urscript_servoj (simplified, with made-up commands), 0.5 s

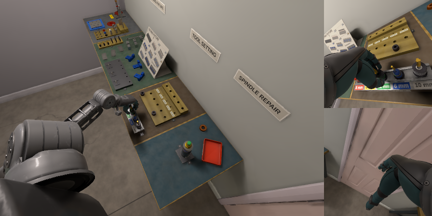R joints -1 70 49 135 85 -107 31, 344 -400 484, 0 0 -100, 100 0 0, 96, tips 15 -12 123, 21 106 124, 4 106 125, -13 107 122. L joints -45 16 46 121 43 -55 -5, 246 561 66, 0 0 -100, -93 -38 0, 30, tips 15 -24 124, 24 -69 125, 7 -69 125, -10 -40 66. Torso joints 687. Base. Head 63 56. Camera 192 63 781, 25 50 -83, 89 -45 0
right: servoj([-0.0167, 1.2270, 0.8543, 2.3606, 1.4916, -1.8739, 0.5388])
right: rq_move(0)
right: set_thumb([0.015, -0.012, 0.123])
right: set_index([0.021, 0.106, 0.124])
right: set_middle([0.004, 0.106, 0.125])
right: set_ring([-0.013, 0.107, 0.122])
left: servoj([-0.7880, 0.2789, 0.7952, 2.1058, 0.7558, -0.9636, -0.0944])
left: rq_move(175)
left: set_thumb([0.015, -0.024, 0.124])
left: set_index([0.024, -0.069, 0.125])
left: set_middle([0.007, -0.069, 0.125])
left: set_ring([-0.010, -0.040, 0.066])
set_torso([0.687])
set_base([0.000, 0.000, 0.0000])
set_head([1.1040, 0.9764])

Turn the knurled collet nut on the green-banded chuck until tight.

right: servoj([-0.0170, 1.2261, 0.8544, 2.3604, 1.4911, -1.8740, 0.5380])
left: servoj([-0.5617, 0.0683, 0.7063, 2.2036, 0.0448, -1.2386, 0.6225])
left: rq_move(203)
left: set_thumb([0.015, -0.026, 0.124])
left: set_index([0.024, -0.062, 0.125])
left: set_middle([0.007, -0.064, 0.125])
set_base([0.000, 0.000, 0.0004])
